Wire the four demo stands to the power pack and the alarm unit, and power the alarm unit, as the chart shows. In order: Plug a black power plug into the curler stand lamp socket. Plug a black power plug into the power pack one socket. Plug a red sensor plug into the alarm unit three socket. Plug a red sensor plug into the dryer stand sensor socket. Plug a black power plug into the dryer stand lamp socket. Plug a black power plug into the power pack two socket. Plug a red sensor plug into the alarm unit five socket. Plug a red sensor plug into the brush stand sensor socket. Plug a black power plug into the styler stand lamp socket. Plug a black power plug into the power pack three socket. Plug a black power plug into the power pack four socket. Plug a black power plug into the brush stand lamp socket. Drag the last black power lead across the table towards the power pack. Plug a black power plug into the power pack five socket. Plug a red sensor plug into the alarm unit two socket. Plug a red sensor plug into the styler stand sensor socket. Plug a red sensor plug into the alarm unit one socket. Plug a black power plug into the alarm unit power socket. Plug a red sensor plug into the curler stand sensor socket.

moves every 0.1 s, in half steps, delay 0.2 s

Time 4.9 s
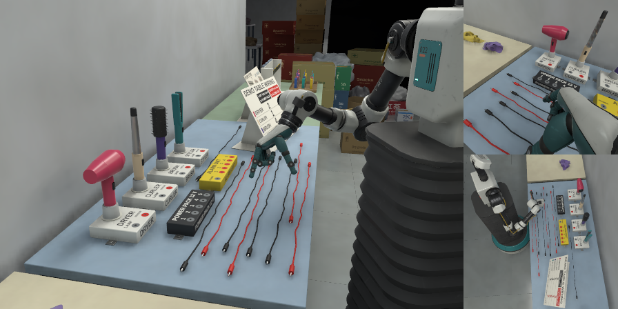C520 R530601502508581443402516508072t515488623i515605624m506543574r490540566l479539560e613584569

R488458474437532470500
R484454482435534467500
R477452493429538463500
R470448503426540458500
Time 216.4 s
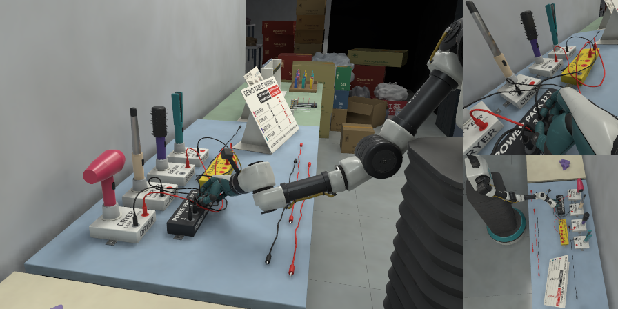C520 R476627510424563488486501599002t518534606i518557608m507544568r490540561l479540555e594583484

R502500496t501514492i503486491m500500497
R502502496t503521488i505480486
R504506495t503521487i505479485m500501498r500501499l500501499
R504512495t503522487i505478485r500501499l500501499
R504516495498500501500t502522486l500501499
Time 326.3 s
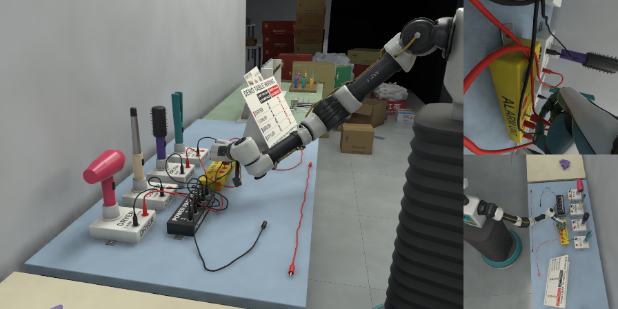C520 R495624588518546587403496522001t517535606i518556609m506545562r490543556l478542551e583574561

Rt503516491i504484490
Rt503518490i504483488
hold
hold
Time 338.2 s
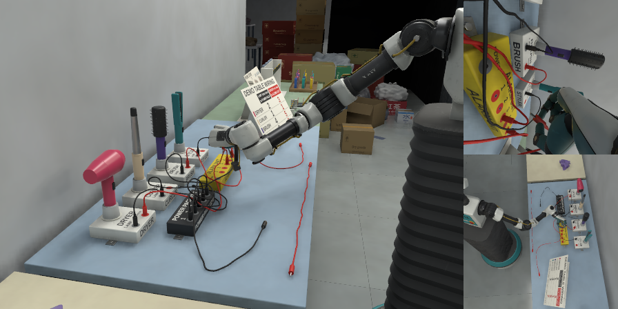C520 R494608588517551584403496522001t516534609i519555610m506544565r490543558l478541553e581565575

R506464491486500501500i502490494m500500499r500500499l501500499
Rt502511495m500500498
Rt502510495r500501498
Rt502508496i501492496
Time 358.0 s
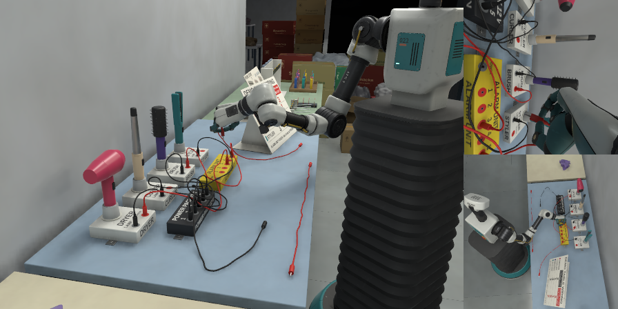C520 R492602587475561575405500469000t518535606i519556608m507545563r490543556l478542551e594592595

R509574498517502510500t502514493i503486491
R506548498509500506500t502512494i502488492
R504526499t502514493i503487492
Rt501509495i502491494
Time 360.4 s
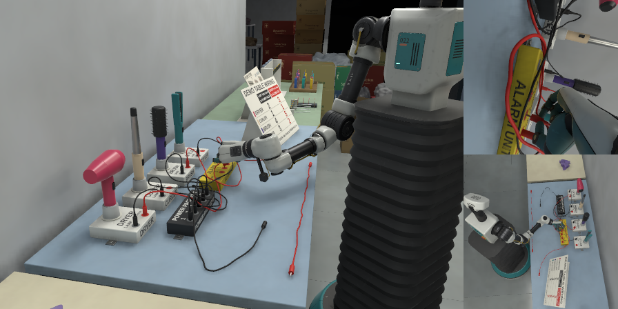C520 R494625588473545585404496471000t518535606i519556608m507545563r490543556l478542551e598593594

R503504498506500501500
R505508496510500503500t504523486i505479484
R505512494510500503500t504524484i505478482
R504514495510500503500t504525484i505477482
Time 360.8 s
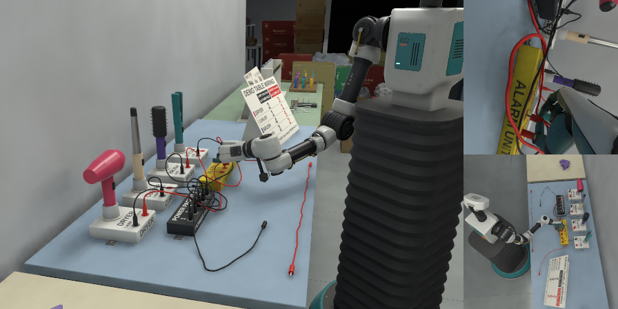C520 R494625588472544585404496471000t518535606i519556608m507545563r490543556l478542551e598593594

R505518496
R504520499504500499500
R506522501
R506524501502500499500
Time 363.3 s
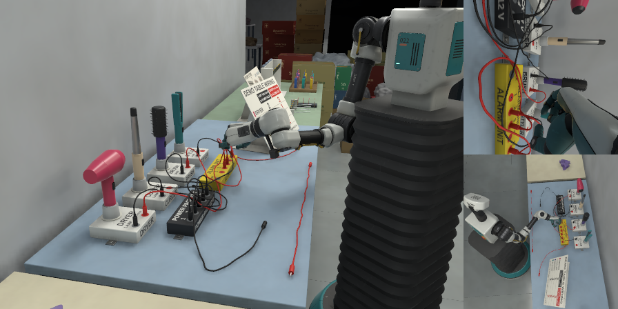C520 R503609579479565573403497475011t518529606i518565608m506543574r490540566l479539559e603594588

R546416551490512497500
R552420561494514499500
R555426566496514498500
R562442571496514498500
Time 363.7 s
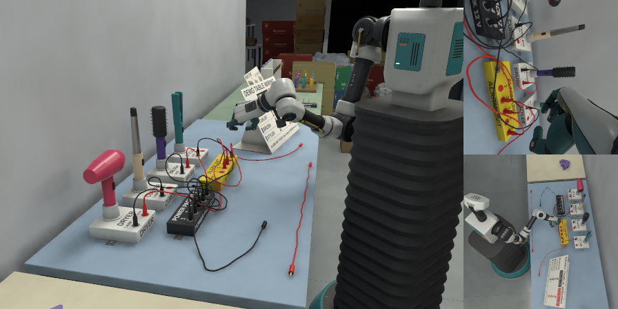C520 R511593586486576564402497482014t517526606i518568608m506543574r490540566l479539559e601594592

R567458575496516501500
R572488576496516501500
R573516570496514498500
R568538559496510498500
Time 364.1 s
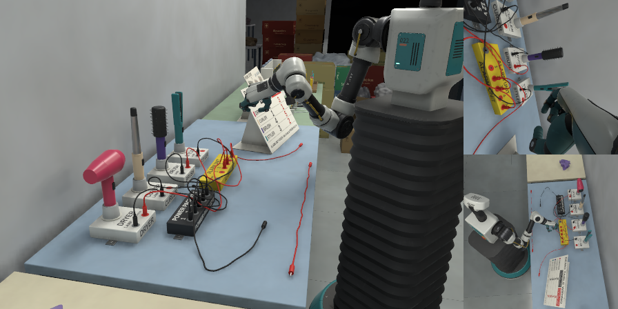C520 R525581602492579561400496493014t518526606i517568608m506543574r490540566l479539559e602594612

R555546543496508498500
R534534525
hold
hold
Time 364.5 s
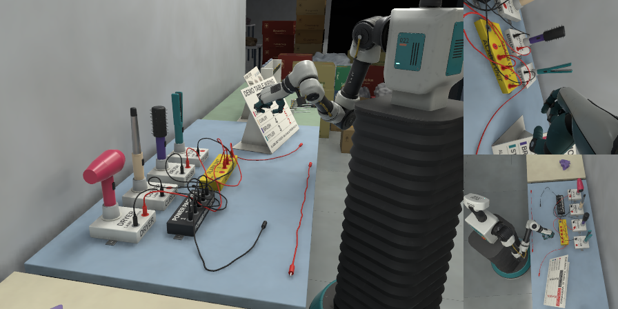C520 R538589614497581559400497500014t518526606i517568608m506543574r490540566l479539559e614591632

hold
hold
B499499496
B495495483
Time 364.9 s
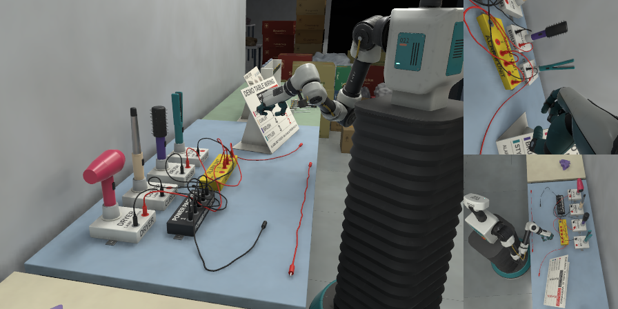C520 R539590614498581559400497500014t518526606i517568608m506543574r490540566l479539559e614591632

B490490466
B486487451
B483484440
B482482434
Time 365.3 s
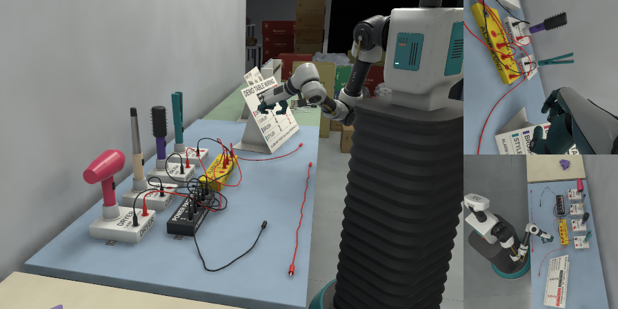C520 R542590625502580559400497507014t518526606i517568608m506543574r490540566l479539559e620590641

R505496496 B482483436
B484485443
B487488455
B492492471
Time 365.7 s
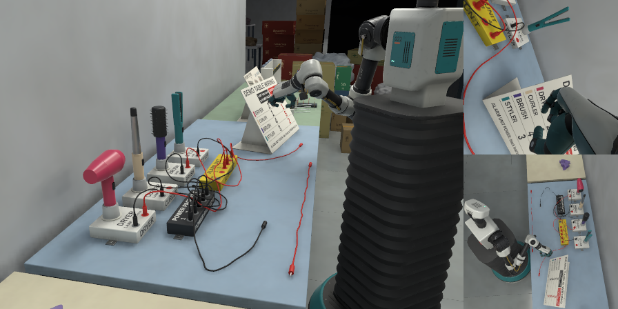C520 R558590656513581558403497525014t518526606i517568608m506543574r490540566l479539559e637591654

hold
hold
hold
hold
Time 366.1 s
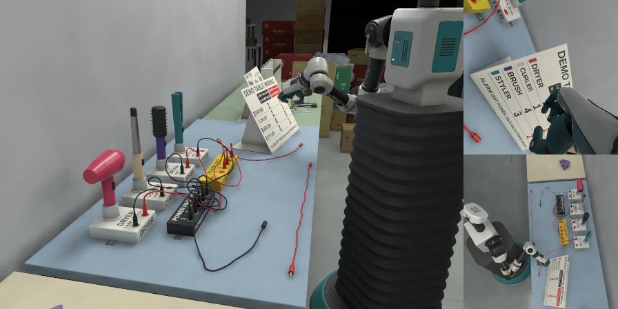C520 R566590666517581557405497532014t518526606i518568608m506543574r490540566l479539559e642591657

hold
R514528509500502500500
R526560518500506500500
R539582525497508500500
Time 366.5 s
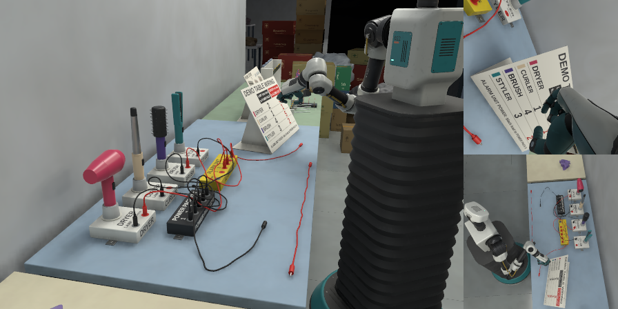C520 R565590665517581557405497532014t518526606i517568608m506543574r490540566l479539559e644590659

R545584526496508501500
R549580525497506500500
R550576523496506498500
R534582515496506498500
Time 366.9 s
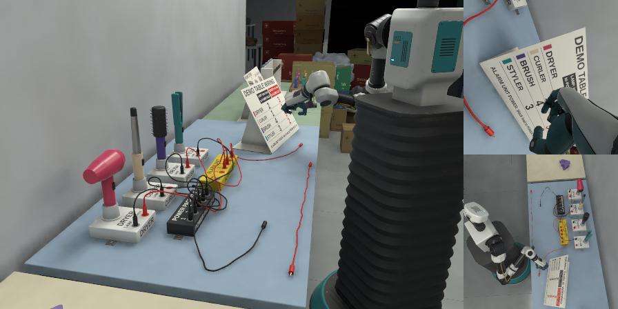C520 R572605670519581555407498536014t518526606i517568608m506543574r490540566l479539559e656585666

R516594508497506500500
R503592500
R500580497498502501500
R500558497
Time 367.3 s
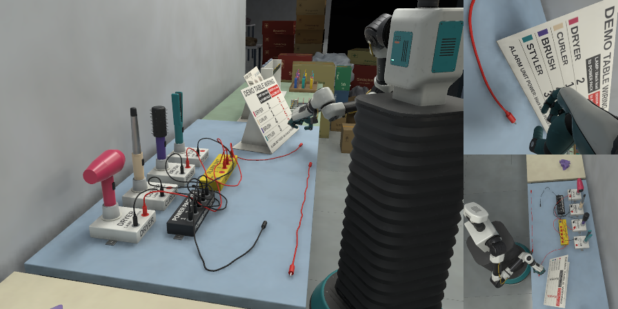C520 R580623674523582552409500541014t518526606i517568608m506543574r490540566l479539559e666581667

R499538498
R499518498
R499504498500500500500
hold
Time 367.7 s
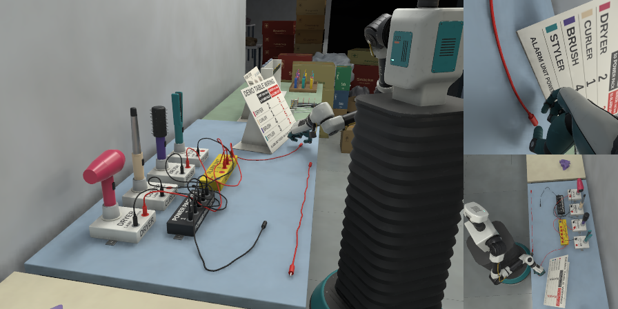C520 R580638674523583551409500542014t518526606i518568608m506543574r490540566l479539559e668584660

hold
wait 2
R495504496
R492512496
R495514496
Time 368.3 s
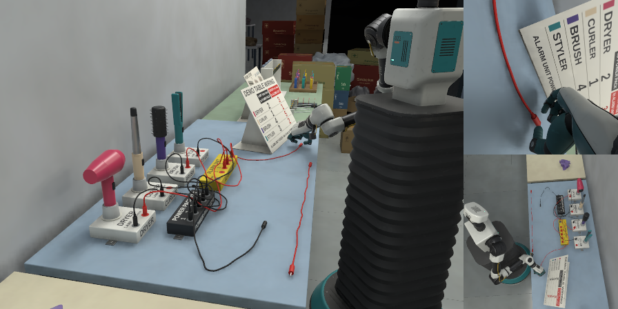C520 R580638674523583551409500542014t518526606i518568608m506543574r490540566l479539559e667584660

R499512498
hold
R500502497
hold
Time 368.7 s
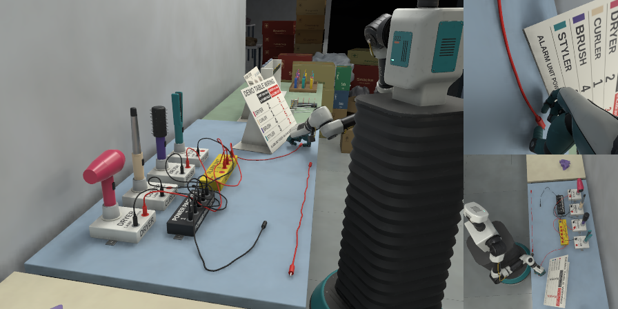C520 R580641674523583551409500542014t518526606i518568608m506543574r490540566l479539559e667585659

Rt500505500i500495500
hold
hold
Ri500495500
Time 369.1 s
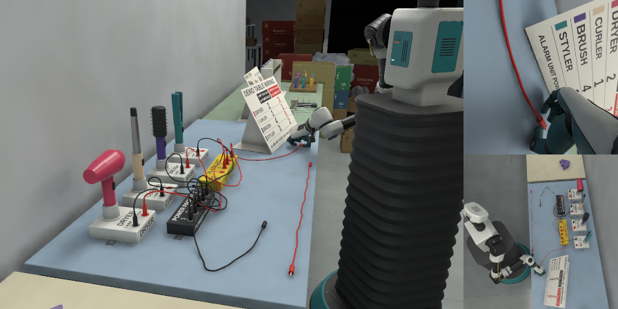C520 R580641674523583551409499542011t517528606i517566607m506543574r490540566l479539559e667585659

hold
Rt500501500i500496500
Rt500502500i500496500
Rt500503500i500496500
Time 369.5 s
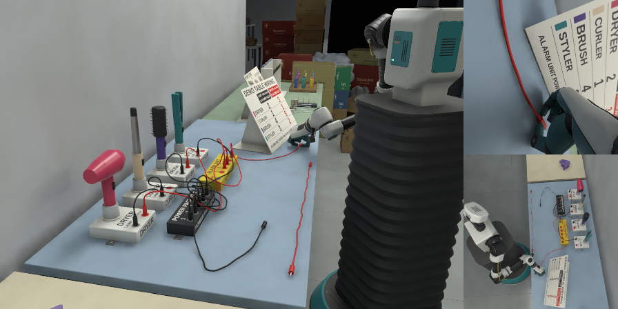C520 R580641674523583551409499542006t517532606i518561607m506543574r490540566l479539559e667585659

Rt500503500i500496500
Ri500498500
Rt501501499r500500499
Rt501503498i501496498m500500497r500500497l500500498
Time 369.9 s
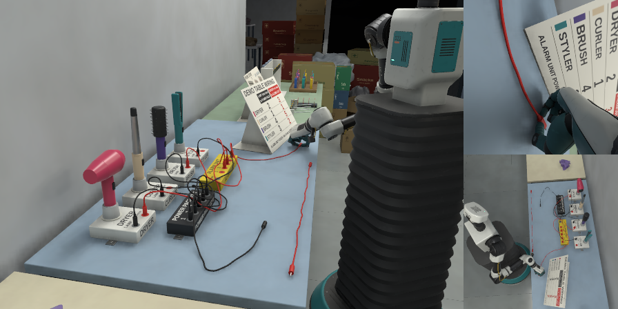C520 R580641674523583551409499542002t517534606i518558607m506543574r490540566l479539559e667585659

Rt501505497i501494497l501500497
Rm500500497r500500497
Rt501507497i501494497m500500497r500500497l501501497
Rm500500497r500500497
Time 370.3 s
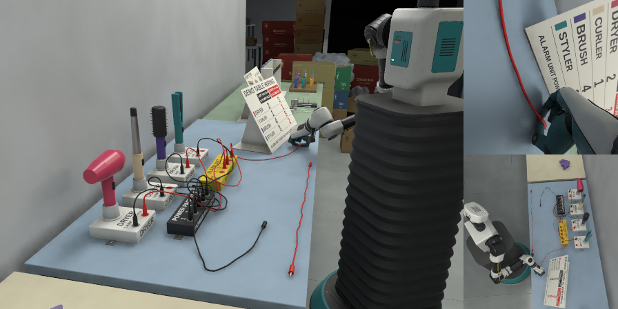C520 R580641674523583551409499542001t517534606i518558607m506543571r490540564l479539557e667585659

Rm500500497r500500497l500500498
Rm500500497r500501497l500500498
hold
R499498498t501508496i502492496m500500497r500501498l500501498
R498488494t501513494i502488494m500501498r500501498
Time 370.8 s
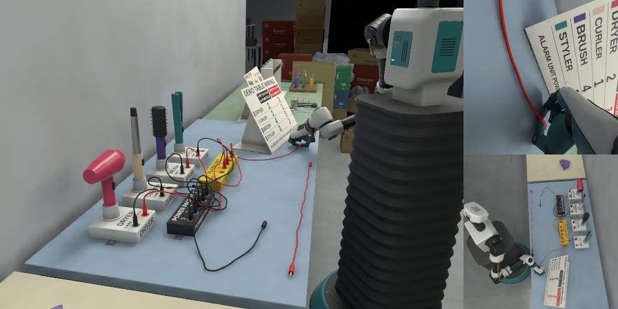C520 R580641674523583551409499542001t517534606i518558607m506543566r490541559l479540553e667585659

R496474488t502515492i503486492m500501498
R494460479t501511495i502489495m500501498l500501499
R490450470497500502500t501507497i501493497m500501498r500501499l500501499
R479436453486500508500l500501499
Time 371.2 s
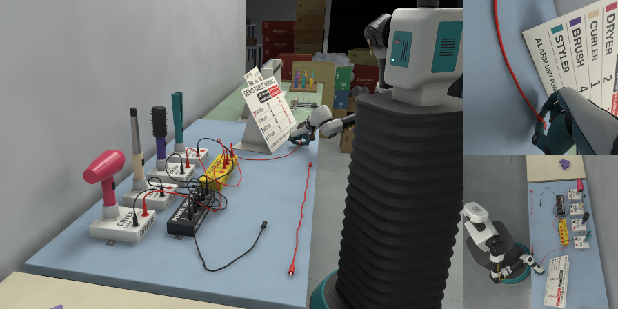C520 R579637672523583551409500542002t517534606i518557608m506544563r490541557l478541552e667586658

R470426440477502513500r499501499
R464426432472502516500r499501499
R458430431468502517500
R454434432468502517500
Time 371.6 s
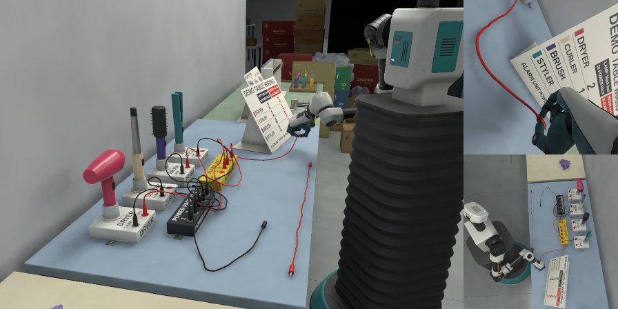C520 R575625662517590541409498542002t517534607i518557608m506545562r490542556l478542551e665587655

R449438436466504518500
R447444440465504517500
R442446441465506517500
R441448445468508517500
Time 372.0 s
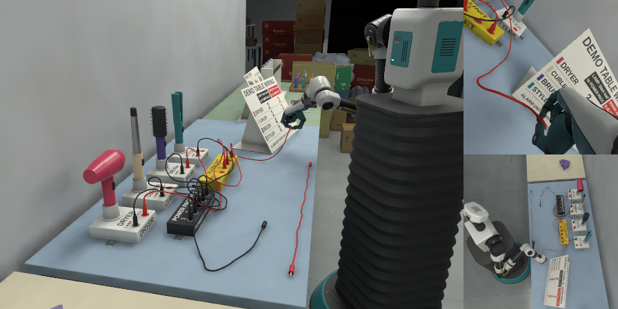C520 R564612648505598518411497545002t517534607i518557608m506545562r490543556l478542551e658592649

R437448447468508517500
R434452452468510517500
R431452455468512517500
R426452458469514519500
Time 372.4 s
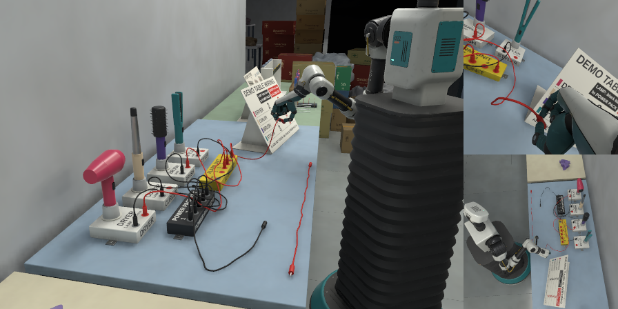C520 R549601635492599491414498551002t517534607i518557608m506545562r490543556l478542551e641595644

R425452461472514519500
R425456467473516518500
R432464474476516515500
R455476484486510511500
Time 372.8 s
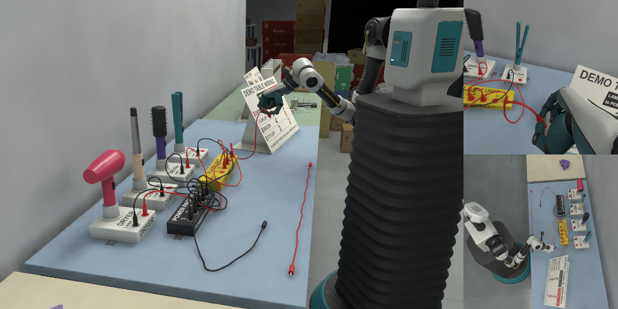C520 R533592627478593472420499560002t517534607i518557608m506545562r490543556l478542551e627595639

hold
hold
hold
hold
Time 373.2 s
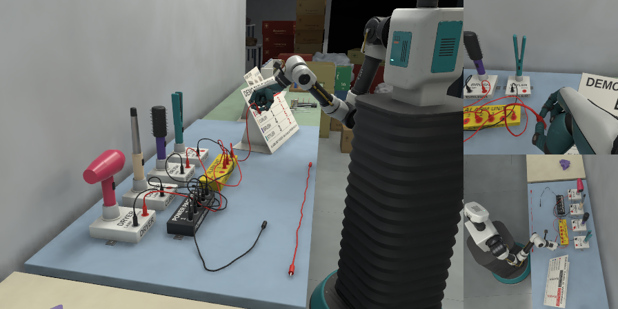C520 R527589625473590467423500564002t517534607i518557608m506545562r490543556l478542551e622594638

hold
R503498498
hold
hold
hold
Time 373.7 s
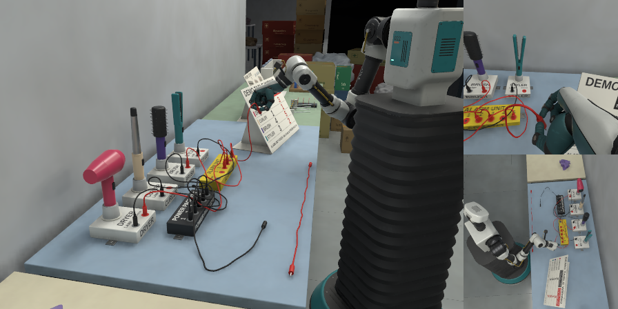C520 R528589625472590467423500564002t517534607i518557608m506545562r490543556l478542551e623595638

R469484489490508507500
R433474481482516516500
R405476484479520521500
R396486491479524521500t501508496i502493495
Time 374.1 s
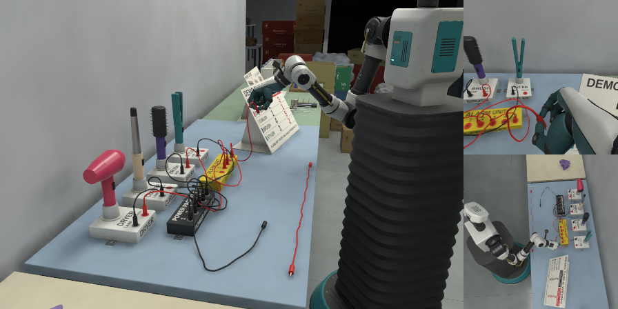C520 R521586623466587463426500568002t517534607i518557608m506545562r490543556l478542551e619594635

R393502501481526522500t501510495i502491494
R396518509483524523500t501511494i502490493
R405538517485524524500t501513493i502489493
R411554522487524522500t502514492i503487492
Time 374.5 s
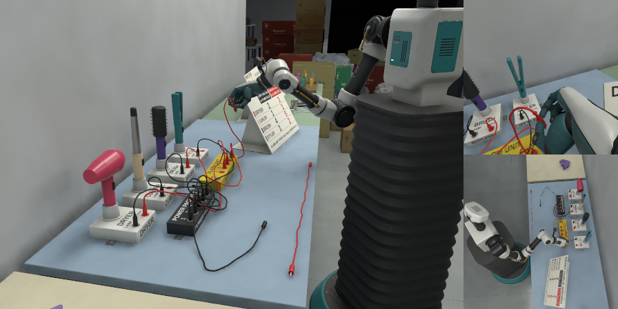C520 R498586623447575459439500579002t517534606i518557608m506545562r490543556l478542551e608591632

R421570522489522521500t502516491i503486491
R431580522490518520500
R441586522494512515500
R449590521
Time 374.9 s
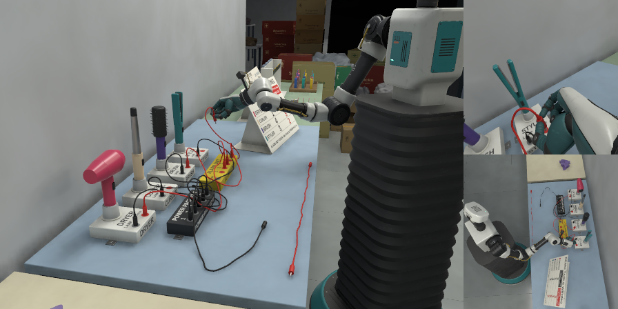C520 R480600628432563463451499587002t517534606i518557608m506545562r490543556l478542551e603589631

R459586516
R471576512
R486558508
R496540505
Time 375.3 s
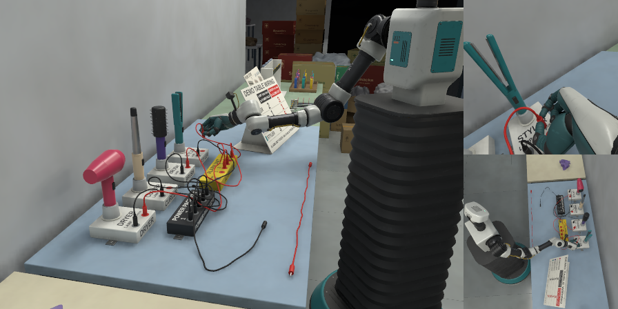C520 R470618631429560463453499588002t517534607i518557608m506545562r490543556l478542551e596585630

R501518502t502514493i503487492
R502504499t502509496i502491495
R502496499t501507497i501493496
hold
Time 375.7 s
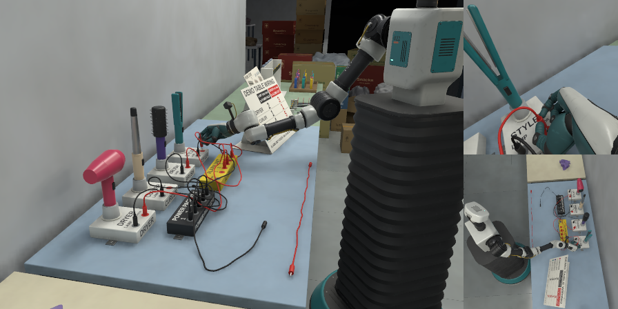C520 R469624632429560463454499589002t517534607i518557608m506545562r490543556l478542551e594583629

hold
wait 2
R503494500
hold
R503494500
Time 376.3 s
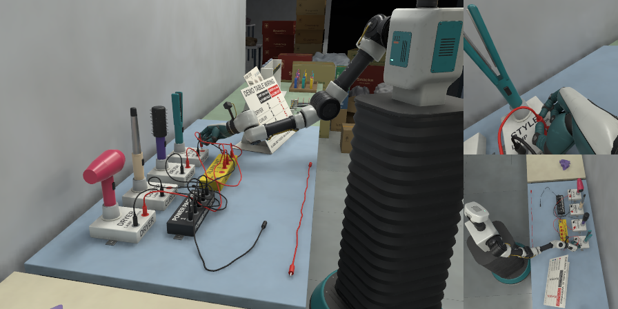C520 R469624632429560464454499589002t517534607i518557608m506545562r490543556l478542551e594583629

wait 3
R502498499
R500504500
R498508501
R500508500
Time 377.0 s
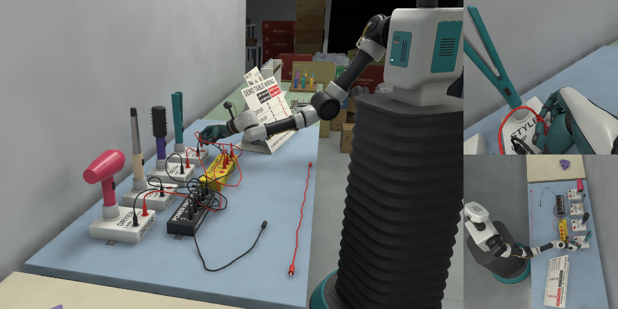C520 R469624632429560464454499589002t517534607i518557608m506545562r490543556l478542551e594583630

R502504499
R504506499
Rt501510495i502491495
R506506501t501511494i502490494
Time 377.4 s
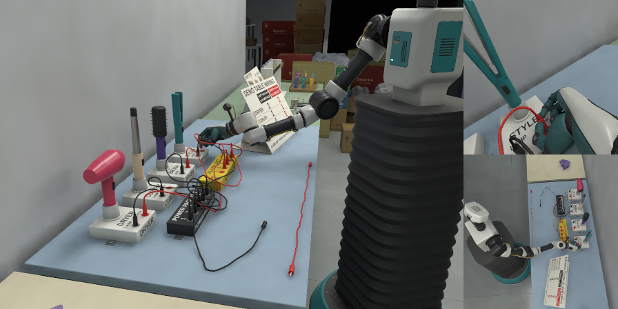C520 R468625632429560463453499589002t517534607i518557608m506545562r490543556l478542551e592583629

Rt500513493i502488493
Rt501515492i503487492
Rt500516491i501486491
Rt501514493i498488492
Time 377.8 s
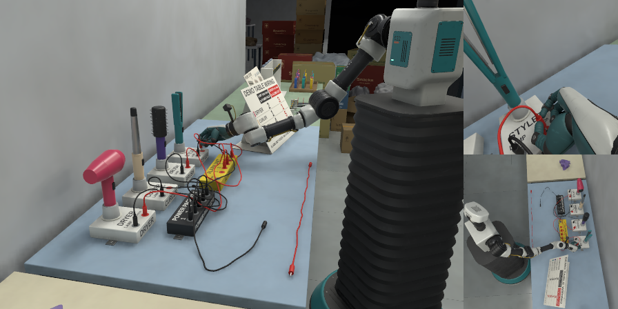C520 R469626633429560464453498589002t519534606i521557608m506545562r490543556l478542551e592582630

Rt503515491i503485489
Rt502511494i502489492
Rt502506497i502493495r500501499l500500499
Rt501506497
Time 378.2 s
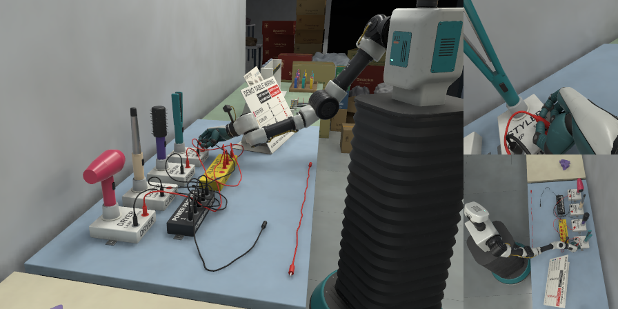C520 R469627633429560464454499589001t517535606i518557608m506545562r490543556l478542551e592583630

hold
R503492498l501500500
R503490498
R503490498
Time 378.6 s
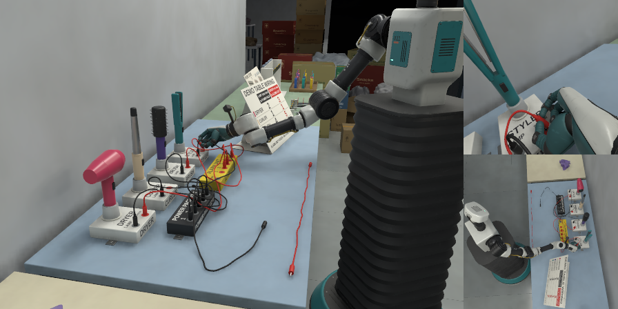C520 R469627633429560464454499589001t518535606i519557608m506545562r490544555l478542550e593583630

R500492497
R489492488
R478494481
R482494483
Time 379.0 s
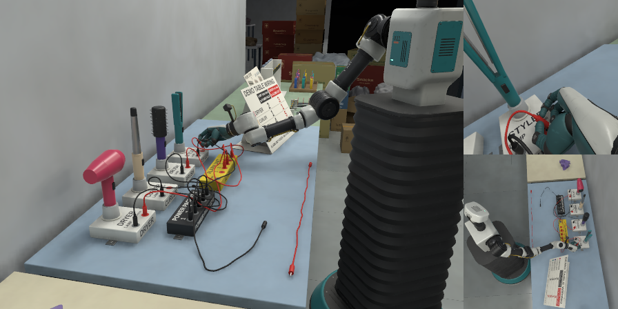C520 R469626632429560464454499589001t518535606i520557608m506545562r490544555l478542550e592582629

hold
Rt500508496i500492496r500500501l500500501
hold
hold
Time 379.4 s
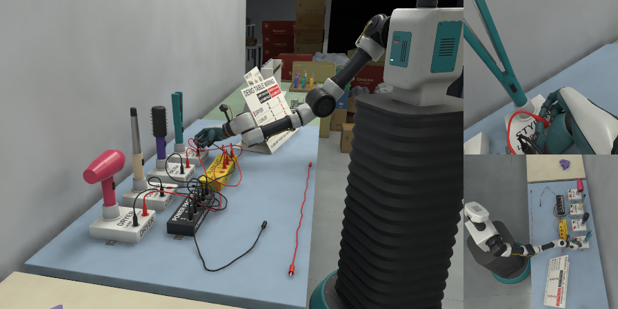C520 R465626629429560464454499589001t518535606i519557608m506545562r490544555l478542550e589580627

hold
R506500501t501507497i501493496
R508502504
R508502504t501506497
